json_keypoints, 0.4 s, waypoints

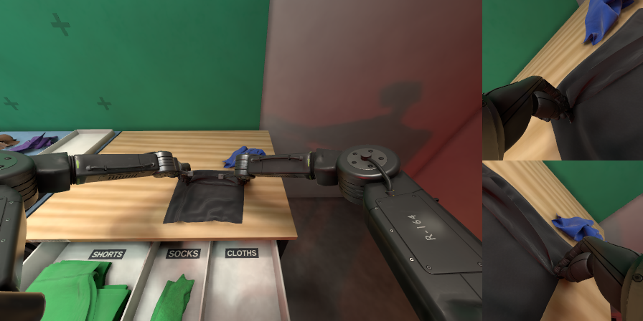R 599 51 173, 0 0 -100, 99 14 0, 0, tips 8 38 103, 17 36 103, 2 44 108, -10 38 103, -24 40 92. L 591 276 173, 0 0 -100, -100 -5 0, 0, tips 16 -42 103, 19 -49 107, 4 -32 101, -10 -38 102, -23 -40 92. Base. Head 5 40. Camera 139 9 684, 76 6 -65, 9 -100 0
{"right": {"points": [599.2, 51.9, 292.6, 589.1, 50.0, 172.6, 608.9, 52.8, 172.6], "thumb": [8.1, 37.5, 103.3], "index": [17.3, 35.7, 103.1], "middle": [1.5, 44.5, 108.2], "ring": [-10.3, 37.9, 102.5], "little": [-23.6, 39.6, 92.0]}, "left": {"points": [591.2, 276.9, 292.9, 581.5, 275.9, 172.9, 601.5, 276.9, 172.9], "thumb": [15.7, -42.1, 102.7], "index": [19.5, -48.7, 107.3], "middle": [4.2, -31.6, 101.2], "ring": [-10.3, -37.8, 102.4], "little": [-23.5, -40.0, 91.8]}, "base": [0.0, 0.0, 0.000], "head": [0.086, 0.698]}

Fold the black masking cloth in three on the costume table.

{"right": {"points": [598.8, 51.7, 290.3, 588.6, 49.8, 170.3, 608.5, 52.5, 170.3], "thumb": [18.7, 72.9, 79.6], "index": [13.9, 17.6, 91.4], "middle": [5.0, 27.1, 98.5], "ring": [-10.3, 38.5, 102.5], "little": [-23.1, 40.5, 92.0]}, "left": {"points": [591.0, 277.4, 291.0, 581.1, 276.4, 171.0, 601.1, 277.5, 171.0], "thumb": [19.1, -73.5, 79.9], "index": [14.4, -17.7, 91.7], "middle": [5.0, -27.7, 98.6], "ring": [-10.3, -37.7, 102.4], "little": [-23.3, -40.5, 91.8]}, "base": [-0.2, 0.0, 0.000]}
